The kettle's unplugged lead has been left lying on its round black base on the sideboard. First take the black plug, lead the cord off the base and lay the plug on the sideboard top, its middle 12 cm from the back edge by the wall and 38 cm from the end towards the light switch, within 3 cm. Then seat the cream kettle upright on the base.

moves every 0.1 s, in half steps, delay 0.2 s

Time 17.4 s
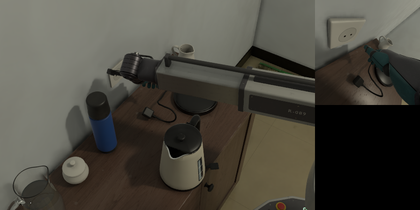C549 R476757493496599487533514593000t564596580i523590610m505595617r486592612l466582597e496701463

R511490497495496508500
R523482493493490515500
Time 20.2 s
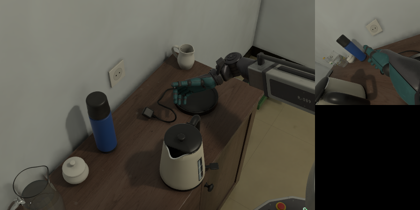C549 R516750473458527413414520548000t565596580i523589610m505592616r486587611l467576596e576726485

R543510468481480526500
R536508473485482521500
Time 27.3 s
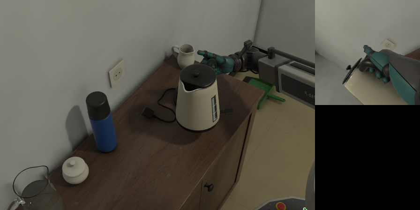C549 R535725487462480410408496539000t564595579i521539578m505532568r489529563l472541572e589730498

R512512583499500502500l500499498
R507522580501500503500l500499498
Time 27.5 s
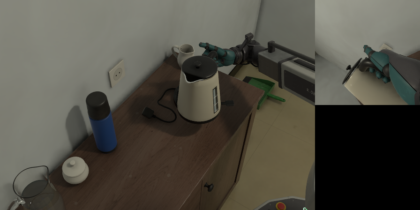C549 R537724496462480410408496539000t564595579i521539578m505532568r489529563l472540571e590730506

R504528580500504504500i501499494l500499498
R503532575500510504500l500499498
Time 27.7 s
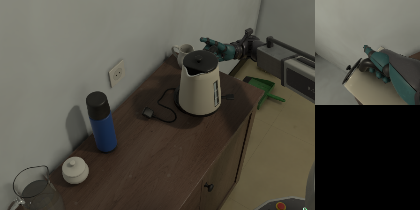C549 R538726504462481409408496539000t564595579i521539578m505531568r489529563l472539571e591732514

R504528569501516503500l500499498
R503522552501516503500m500501493l500499498
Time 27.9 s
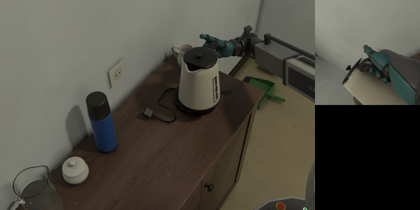C549 R538729513461481410409494541000t564595579i521539578m505531568r489529563l472539570e591735522

R502514534499514502500l500499498
R501508517l500499497
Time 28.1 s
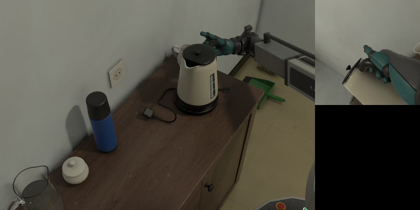C549 R538733520456481412411493546000t564595579i522539578m505531568r489529563l472538569e592738527

R499500506499504502500
R498496499499502502500
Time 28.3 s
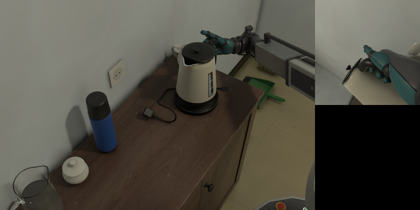C549 R539734523453481414413493549000t564595579i522539578m505531568r489529563l472537568e593740529

Rl500499497
Ri500499494
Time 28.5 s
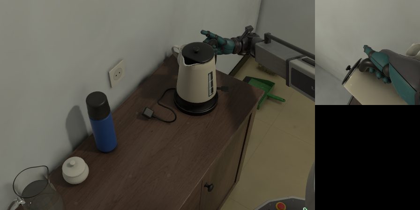C549 R538735524452482414414493550000t564595579i522539577m505531568r489529563l472536568e594741530

hold
Rl500500497
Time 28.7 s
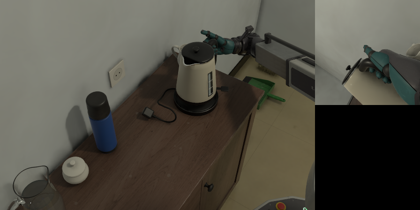C549 R538734523452482414414493550000t564595579i522539577m505531568r489529563l472536567e594740529

R498496499
Rl500500497
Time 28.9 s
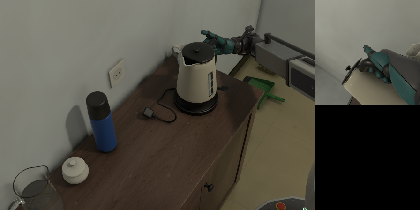C549 R538734523452482414414493550000t564595579i521539577m505531568r489529563l473535566e594740529

hold
Rl500500497
hold
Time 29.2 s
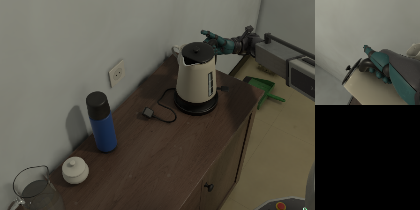C549 R538734523452482414414493550000t564595579i521539577m505531568r489529563l473534565e594740529

Rl500500497
R499502497
R499508497501500503500l500500497
R497518498
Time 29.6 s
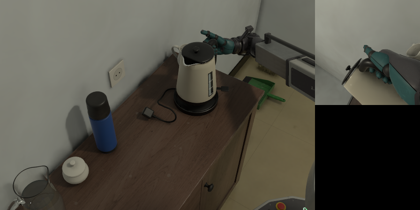C549 R538734523452482414414493550000t564595579i521539577m505531568r489529563l473534565e594740529

R497522498502500501500l500500497
R497522498502500501500
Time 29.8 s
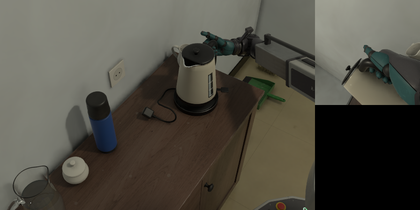C549 R538736523452482414414492550000t564595579i521539577m505531567r489529563l473534564e594741529

R499520497
R500518500l500500497
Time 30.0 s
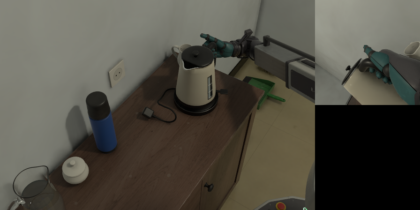C549 R538739523452483414414491550000t564595579i521539577m505531567r489529563l473533564e593743529

R500516500
R500512500
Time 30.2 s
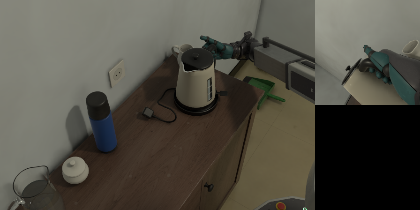C549 R538741523452483414414491550000t564595579i521539577m505531567r489529563l473533564e593745529

R498506499r500501495
Ri500499494l500500497
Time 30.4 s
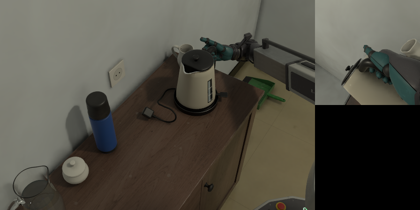C549 R538743523452483414414491550000t565595579i521539577m505531567r489529563l473533563e593747530

hold
Rm500501493
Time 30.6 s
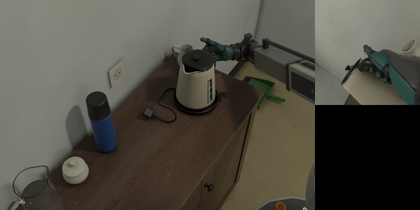C549 R538743523452484414414491550000t565595579i521538577m505531567r489529563l473533563e593747530

hold
R500508500498500499500m500501494l500500498
Ri500502503m500502506r500503507l500502506
Ri500509513m499516528r499515528l499511519
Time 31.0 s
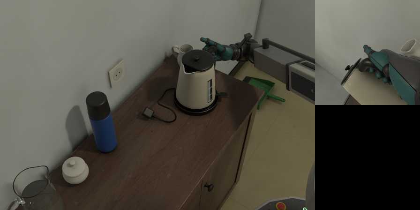C549 R538743523452484414414491550000t565595579i521538576m505531567r489529563l473533563e593747530

Ri501519523m499527536r499525535l497520524
R497504501i501517519m500525528r499523526l497518518
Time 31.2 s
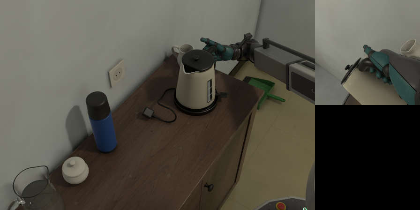C549 R538743522451485414414491550000t566595579i521539577m506532569r489529565l473533564e593747530

Rm500516513r500515512
Ri500509505m500510505r499509505l500505503
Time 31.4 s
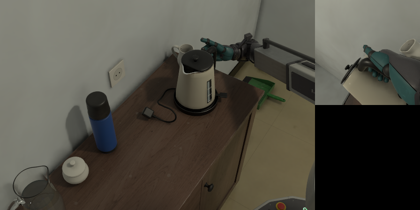C549 R538744523451485414414491550000t565595579i521547590m505545593r489542589l472543581e594747530

Rl500502501
Rt499501501i500505502m500505502r500504502l500502501
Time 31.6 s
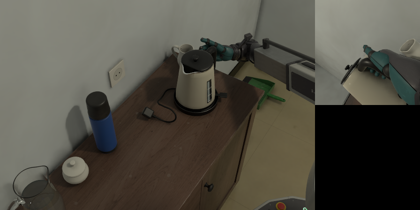C549 R538744523451485414414491550000t565595579i522557600m505559605r488555600l471553588e593748530

R497504501i501512505m500513506r500512506l498509505
R501504503t497502500i501520507m500520507r499519508l498513506
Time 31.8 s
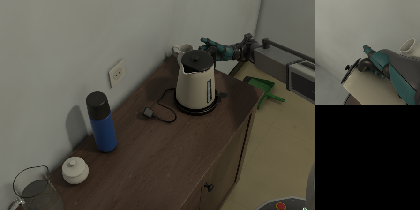C549 R538744523451485414414491550000t565595579i522562602m505563607r488559602l471554589e593748530

R501504506t497501500m500518506r498524507l497517505
R505502508t499500500i501515503m500515504r499519503l498513502
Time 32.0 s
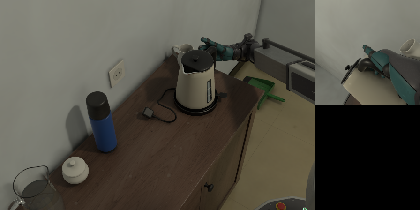C549 R538743523451485414414491550000t567594580i522564603m505565608r488561603l471555590e594748530

R506500509t499500500m500512502r499513501l498509501
R508500510t500500499m500507501r500504500
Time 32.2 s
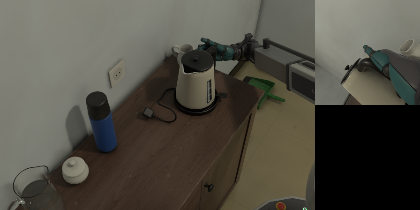C549 R539744523451484414414491550000t564596580i523580609m505582614r487577610l469568595e594748530

R512502515t501500500r500499500
R517502522t501500500
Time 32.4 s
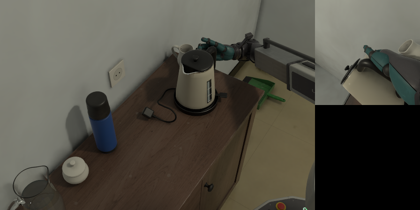C549 R540744524451484414414491550000t564596580i523587610m505590616r486588611l468575596e595748531

R522500537
R526500552
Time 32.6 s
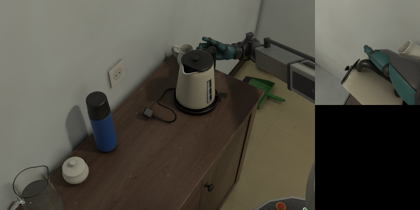C549 R541744525452484414414491550000t564596580i524588610m505593616r486588611l467577596e596748532

R531498560
R533496561
